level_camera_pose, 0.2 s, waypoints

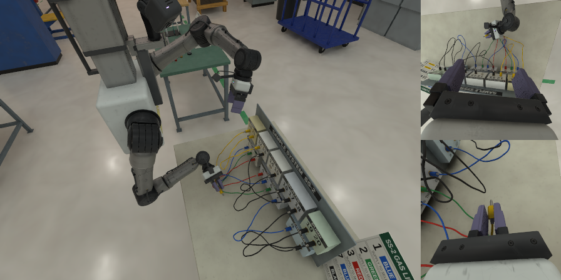R -13 926 499, 46 47 -75, -85 0 -53, 15. L 63 510 641, -27 92 -29, -8 28 96, 94. Base. Camera 1033, -5 74 67, 100 6 0
R497731375546547425415500447015 L516627410473592471492528596094 B500500500

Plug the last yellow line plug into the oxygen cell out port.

R502726376559547434425500434000
